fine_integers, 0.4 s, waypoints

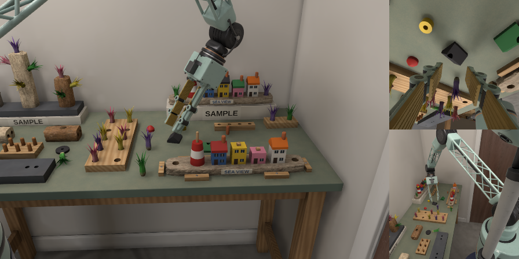R 735 113 71, -52 21 -83, -36 -93 -1, 51. Base. Camera 55 -567 544, 67 58 -46, 66 -76 -1
73526,11328,7104,-28448,5296,8659,5146,0,0,0

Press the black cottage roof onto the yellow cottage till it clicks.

73416,11456,7020,-31122,-977,4517,5145,-12,-1,-1
